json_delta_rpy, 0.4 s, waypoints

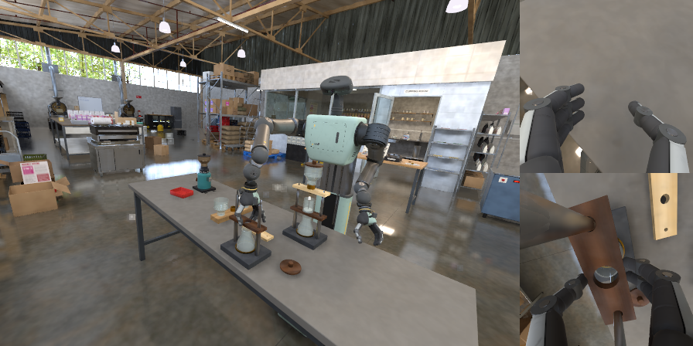R 657 -87 170, 2 -1 -100, -97 23 -3, 53, tips 0 -36 145, 23 31 146, 0 35 147, -23 78 145. L 190 327 58, 51 40 -77, 62 -79 0, 65, tips 0 42 145, 23 -40 146, 0 -41 147, -23 -41 147. Base. Camera 1319 534 640, -73 -63 -25, -66 75 7

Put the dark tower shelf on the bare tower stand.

{"right": {"position": {"x": 0.0, "y": 0.4, "z": -6.8}, "rotation": {"roll": 0.0, "pitch": -0.1, "yaw": 0.0}, "grip": 0.43, "thumb": {"thumb_x": 0.0, "thumb_y": -1.2, "thumb_z": 0.0}, "index": {"index_x": 0.0, "index_y": 1.0, "index_z": -0.1}, "middle": {"middle_x": 0.0, "middle_y": 1.0, "middle_z": 0.0}, "ring": {"ring_x": 0.0, "ring_y": -0.1, "ring_z": 0.1}}, "left": {"position": {"x": -0.1, "y": 0.2, "z": 0.0}, "grip": 0.53, "thumb": {"thumb_x": 0.0, "thumb_y": 1.0, "thumb_z": 0.0}, "index": {"index_x": 0.0, "index_y": 0.3, "index_z": 0.0}, "middle": {"middle_x": 0.0, "middle_y": -1.0, "middle_z": 0.0}, "ring": {"ring_x": 0.0, "ring_y": 0.1, "ring_z": 0.1}}, "base": {"forward": -0.1, "left": -0.2, "turn_left": 0.0}}
